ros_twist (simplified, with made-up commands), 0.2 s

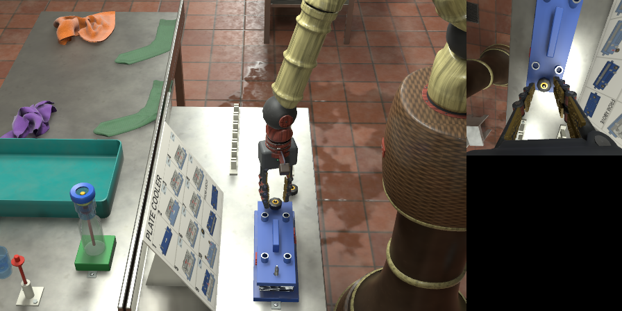R 497 214 960, 0 0 -100, 96 29 0, 44. Base. Camera 467 1456 2160, 9 -76 -65, -99 -10 -1

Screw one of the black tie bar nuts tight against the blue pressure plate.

twist: {linear: {x: -0.001, y: -0.002, z: 0.001}, angular: {x: -0.04, y: 0.03, z: 2.25}}
gripper: {position: 0.044}
cmd_vel: {linear: {x: 0.000, y: 0.000}, angular: {z: 0.00}}
